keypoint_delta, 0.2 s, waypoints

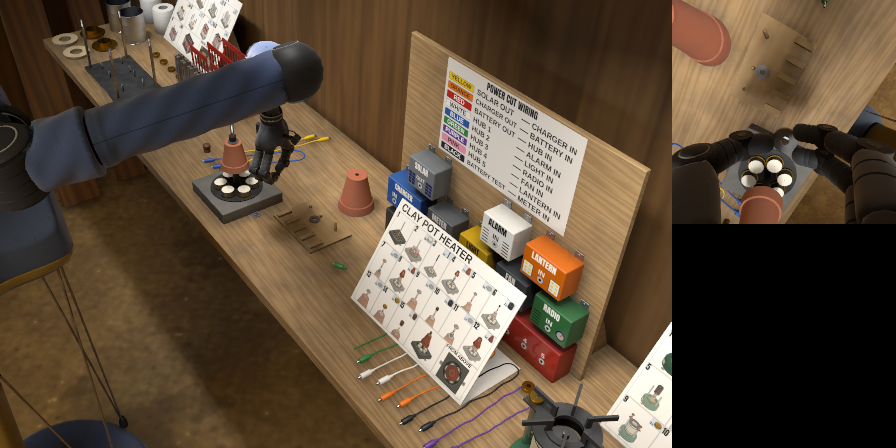R -154 1273 1783, 0 100 0, -53 1 -85, 20, tips 0 -23 159, 15 19 160, -15 20 160. Base. Camera 1439, 1 63 78, 100 -1 0

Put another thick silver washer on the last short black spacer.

R445438553496499483503499515t500503499i500500500m500497499 B500500500
